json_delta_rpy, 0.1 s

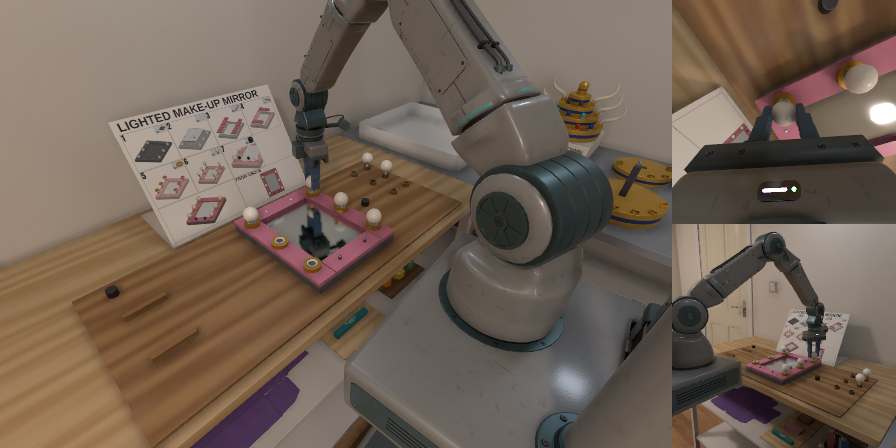R 590 -178 78, 1 0 -100, -91 42 -1, 34. Base. Camera 19 410 534, 52 -62 -59, -77 -64 0

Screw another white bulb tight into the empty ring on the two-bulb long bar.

{"arm": {"rotation": {"roll": 0.1, "pitch": 0.0, "yaw": -11.8}, "grip": 0.28}}
